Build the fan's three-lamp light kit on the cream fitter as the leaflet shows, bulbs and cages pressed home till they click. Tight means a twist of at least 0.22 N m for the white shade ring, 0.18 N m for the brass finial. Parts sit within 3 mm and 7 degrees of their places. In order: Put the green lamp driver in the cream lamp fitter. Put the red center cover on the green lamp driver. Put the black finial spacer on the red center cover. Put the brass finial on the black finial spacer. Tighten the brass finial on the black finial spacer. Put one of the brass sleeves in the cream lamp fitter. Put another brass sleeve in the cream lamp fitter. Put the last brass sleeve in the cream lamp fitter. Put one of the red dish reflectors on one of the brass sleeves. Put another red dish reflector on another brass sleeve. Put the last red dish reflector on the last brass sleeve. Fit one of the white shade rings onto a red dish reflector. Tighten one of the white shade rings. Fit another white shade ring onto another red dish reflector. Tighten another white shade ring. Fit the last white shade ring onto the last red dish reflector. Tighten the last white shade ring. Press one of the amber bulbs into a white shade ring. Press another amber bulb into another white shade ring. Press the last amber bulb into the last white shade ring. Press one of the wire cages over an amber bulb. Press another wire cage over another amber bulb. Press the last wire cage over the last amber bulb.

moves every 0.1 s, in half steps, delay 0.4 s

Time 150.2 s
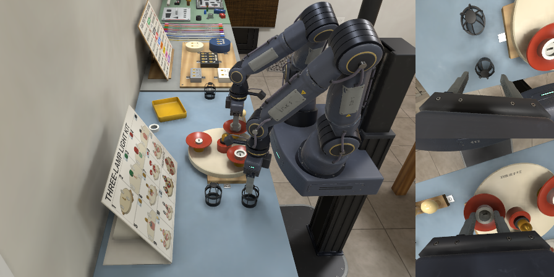C537 R532690520500600500486500401041e585579493 L540688439500600500533500594074e580565420

hold
hold
hold
R503500501500500500500
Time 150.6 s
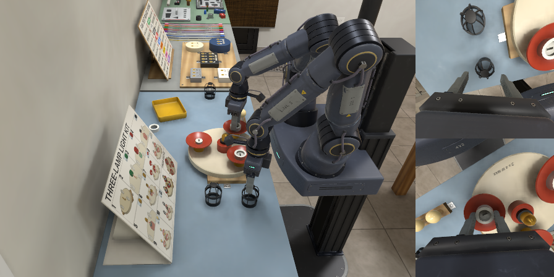C537 R532690520500600501466501406041e586583489 L540688439500600500533500594074e580565420

hold
R502500503500492500500
R502500503500454500500
R501498502500414500500
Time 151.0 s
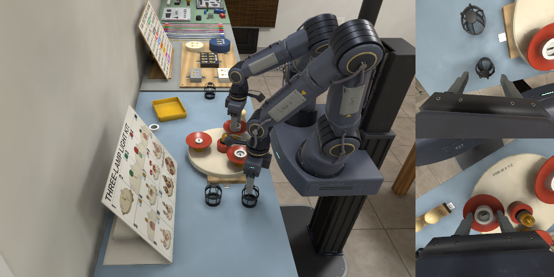C537 R532690519500600500467500406055e586583489 L540688439500600500533500594074e580565420

R501498502498394501500e487462545
R501498502498390501500
R504500502500388500500
R504500502500390500500
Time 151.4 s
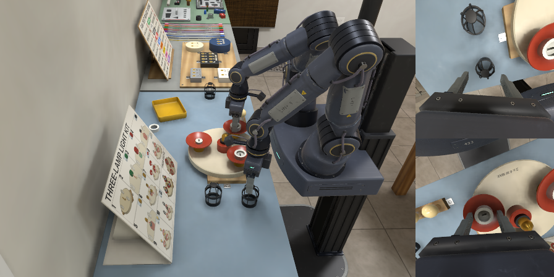C537 R532690519500600501488501401055e585582490 L540688439500600500533500594074e580565420

R501498502500390500500
R501498502500390500500
R501498502500386500500
R503498501500388500500
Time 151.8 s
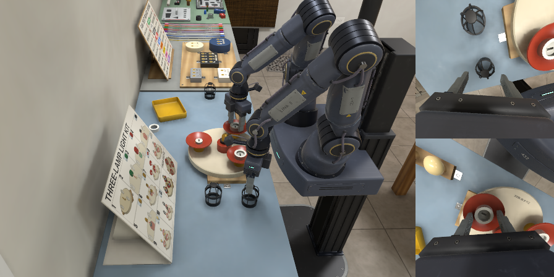C537 R532690519500600500562500422055e582574501 L540688439500600500533500594074e580565420

R503498501498390501500
R501500502498388501500
R501500502500388500500
R501498502500392500500
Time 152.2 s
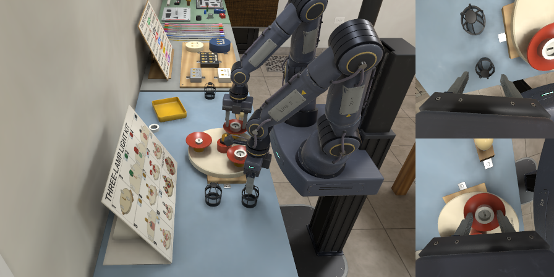C537 R532690519500600500600500491055e578568513 L540688439500600500533500594074e580565420

R503498501500390500500
R503498501500392500500
R503500501500388500500
R501498502500388500500
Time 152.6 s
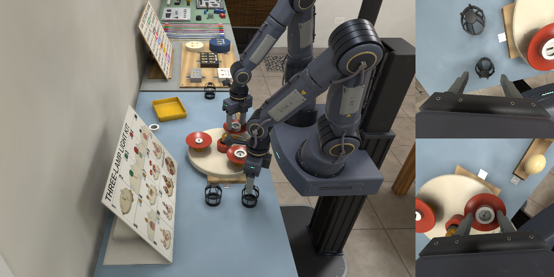C537 R532690519500600500581500558055e573564524 L540688439500600500533500594074e580565420

R501498502500390500500
R501498502500390500500
R501500502500388500500
R503500501500388500500
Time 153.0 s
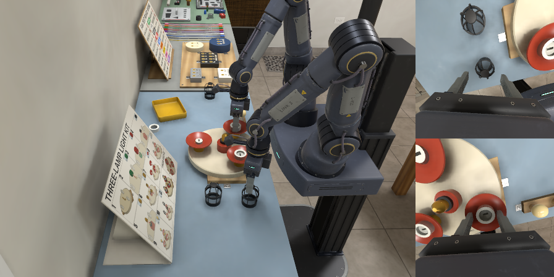C537 R532690519500600500504500600055e569563534 L540688439500600500533500594074e580565420

R503500501500392500500
R501498502500390500500e487504528
R501498502500390500500
R503498501498390501500
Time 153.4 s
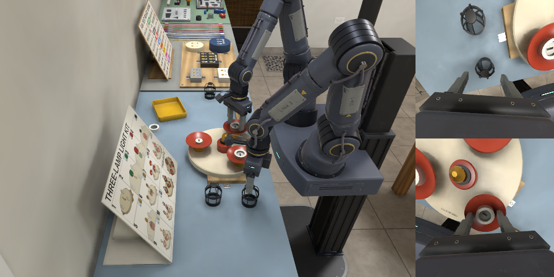C537 R532690519500600500438500578055e564564543 L540688439500600500533500594074e580565420

R503500501498390501500
R501500502500390500500
R501500502501388502500
R501498502500390500500
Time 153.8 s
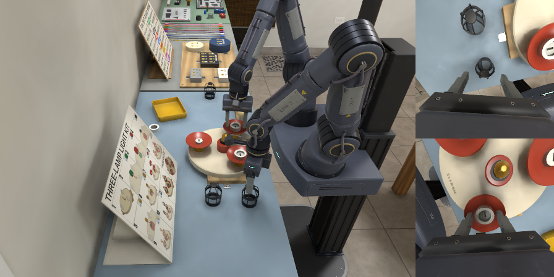C537 R532690519501600500401501510055e561565549 L540688439500600500533500594074e580565420

R503498501500392500500
R502500499500396500500
R502500499500434500500
hold
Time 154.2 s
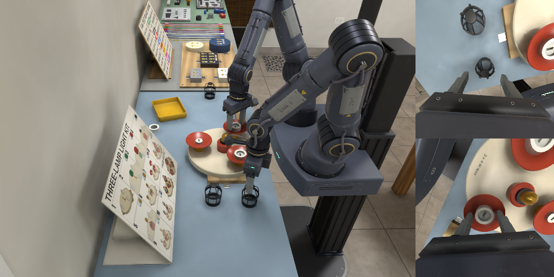C537 R532690519500600500431500428055e558567556 L540688439500600500533500594074e580565420

hold
hold
R501500502498500501476
hold
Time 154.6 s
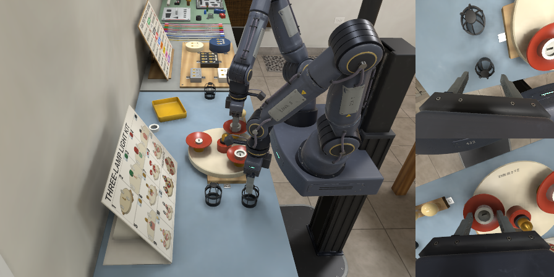C537 R532690519500600500483501401055e555569560 L540688439500600500533500594074e580565420

hold
R503498501
hold
hold
R502498499500524500500
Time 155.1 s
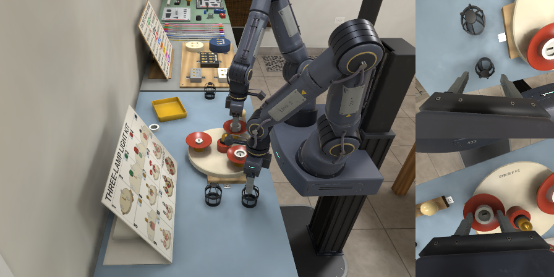C537 R532690519500600500483500401055e555569561 L540688439500600500533500594074e580565420

R502498499500568500500e511492478
R502500499500602500500
R502500499500610500500
R502500499500612500500
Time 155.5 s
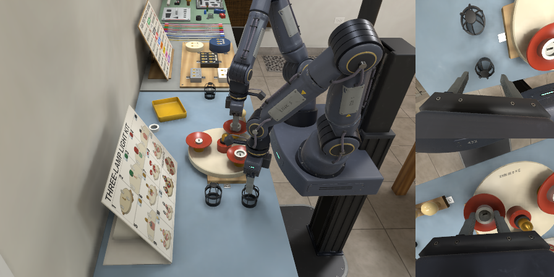C537 R532690519500600500483500401042e555569561 L540688439500600500533500594074e580565420

R502500499500614500500
R502500499500614500500
R502500499500616500500
R502500499500614500500
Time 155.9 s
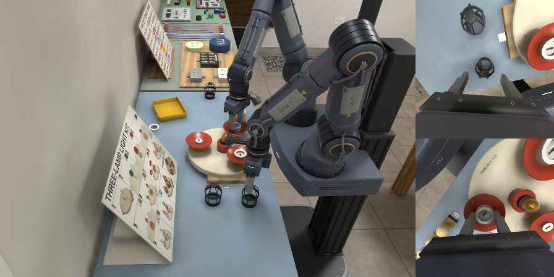C537 R532690520500600500429500430042e558567556 L540688439500600500533500594074e580565420

R502500499500612500500e516492460
R502500499500612500500
R502500499500614500500
R502500499500614500500
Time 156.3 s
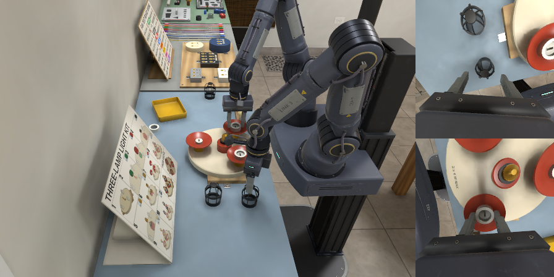C537 R532690520500600500400500504042e561565550 L540688439500600500533500594074e580565420

R502500499500614500500
R502500499500612500500
R502500499500612500500
R502500499500612500500
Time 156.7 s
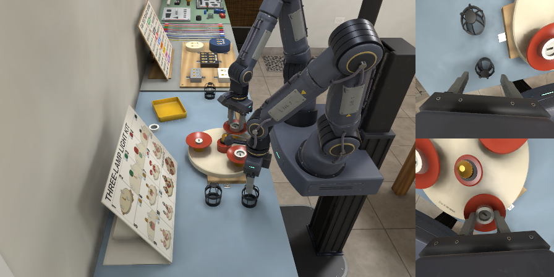C537 R532690520500600500434500575042e564564542 L540688439500600500533500594074e580565420

R502500499500612500500
R502500499500612500500
R502500499500614500500e523508445
R502500499500614500500
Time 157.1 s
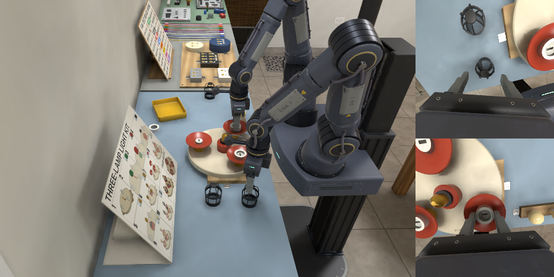C537 R532690520500600500510500599042e568563535 L540688439500600500533500594074e580565420

R502500499500610500500
R503500501502610499500
R503500501502614499500
R503500501502612499500
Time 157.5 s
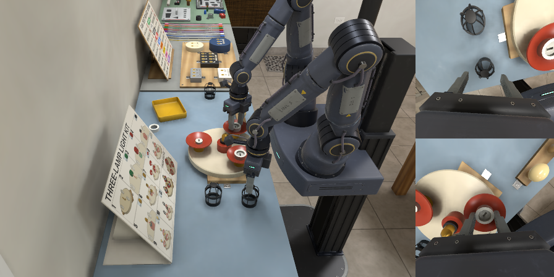C537 R532690519500600500580500560042e572564525 L540688439500600500533500594074e580565420

R503500501500614500500
R503500501500614500500
R503500501500614500500
R503500501502608499500
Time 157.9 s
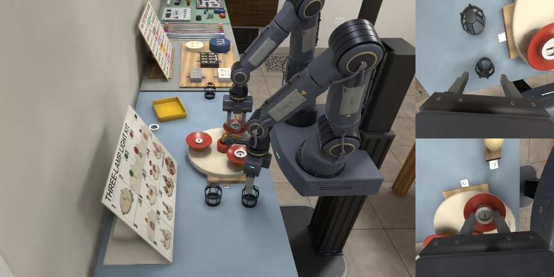C537 R532690519500600500599500484042e577567514 L540688439500600500533500594074e580565420

R503500501502598499500
R503500501500582500500
R503498501500566500500
R504498499500546500500
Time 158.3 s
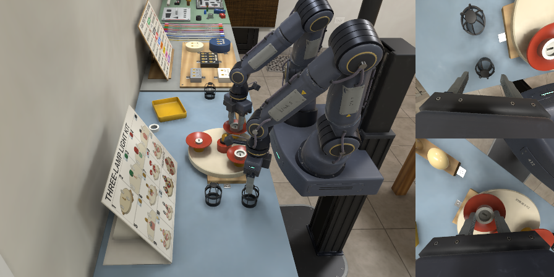C537 R532690519500600500555500417042e581573502 L540688439500600500533500594074e580565420

hold
hold
hold
R503500501500504500514
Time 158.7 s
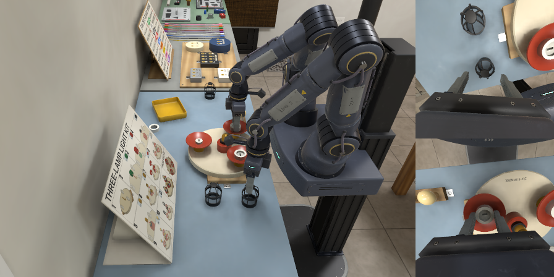C537 R532690520500600500499500400042e584579493 L540688439500600500533500594074e580565420

hold
hold
R503500501
hold
hold
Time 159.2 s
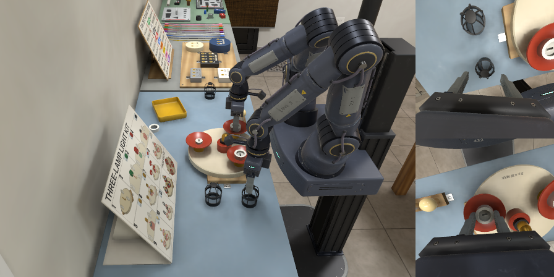C537 R532690520500600500491500400041e585580492 L540688439500600500533500594074e580565420

R502486503
R502462503
R478456507500490500500
R438474516500476500500
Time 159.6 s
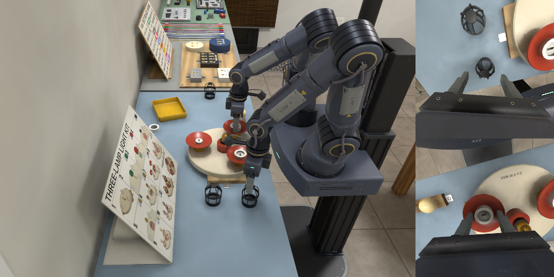C537 R532690519500600500489500401055e585580492 L540688439500600500533500594074e580565420

R405496524499464498500
R393510527499460498500e393514520
R393514527500460500500
R393518527499460503500
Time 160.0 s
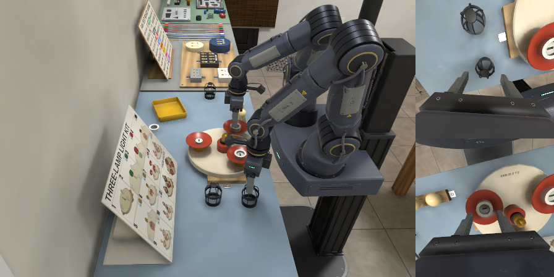C537 R530684520500600500492500400055e587578494 L540688439500600500533500594074e580565420

R393518527499460503500
R391518528498458501500
R393518527498458501500
R393518527499460503500
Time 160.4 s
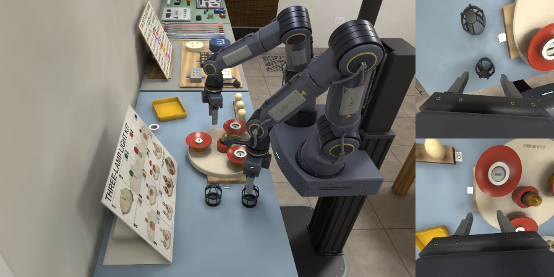C537 R509685525501600500519500402055e567581498 L540688439500600500533500594074e580565420

R394518526499462503500
R394520526501460502500
R397522526500460500500e424566542
R398526524498460501500e425576546
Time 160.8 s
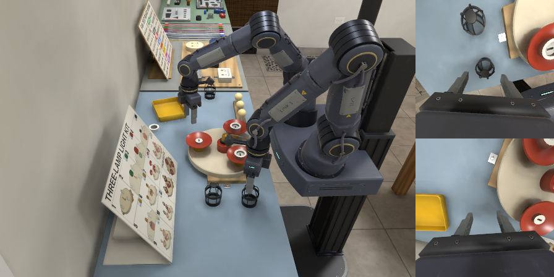C537 R484690531501600500550500413055e547588506 L540688439500600500533500594074e581565420

R411532522498460501500
R429536517499460503500
R453532513499460503500
R475528505498458501500
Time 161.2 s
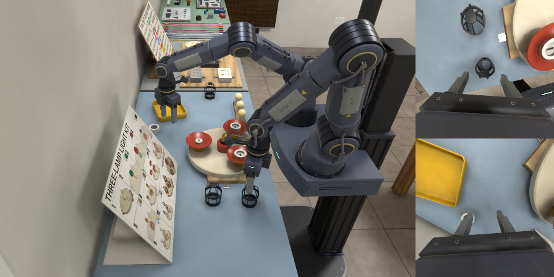C537 R461694537501600501573500431055e530599515 L540688439500600500533500594074e581565420

R491520501498446501500
R498508501499422503500
R500500500501402502500
R500498500500396500500
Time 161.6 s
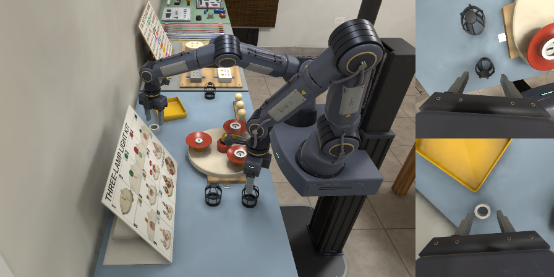C537 R448702540501600500589500455055e519613524 L540688439500600500533500594074e581565420

R502498499500394500500
R503498501500394500500e498494516
R504498502500396500500
R501498502500394500500
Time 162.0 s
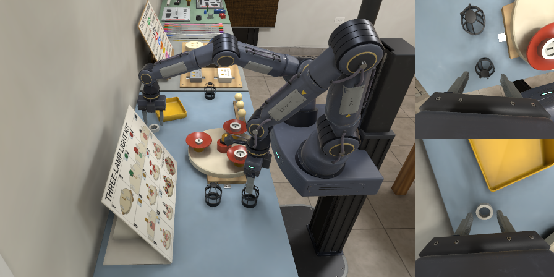C537 R447704540500600500599500512055e518614527 L540688439500600500533500594074e581565420

R501498502500394500500
R503498501500396500500
R503498501500394500500e498498516
R502498499500396500500
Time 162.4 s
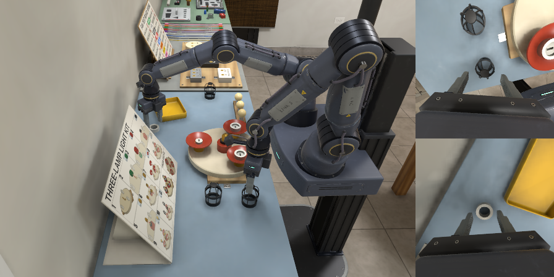C537 R447704540500600500571500571055e518612531 L540688439500600500533500594074e581565420

R502498499500418500500
R501498502500456500500
hold
hold
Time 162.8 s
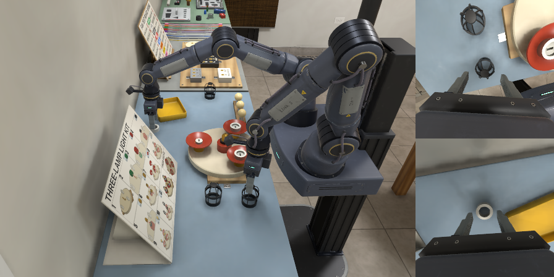C537 R447704540500600500493500600055e518610535 L540688439500600500533500594074e581565420

hold
R503512501500502500505
R503526501
R503526501
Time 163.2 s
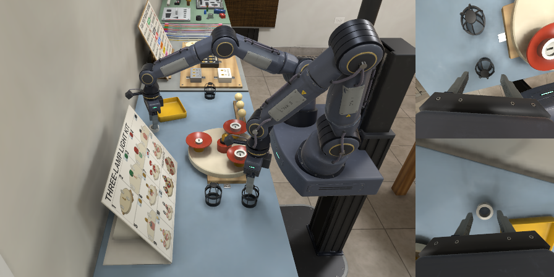C537 R447704540500600500465500594055e517610538 L540688439500600500533500594074e581565420

R503514501
hold
hold
hold
hold
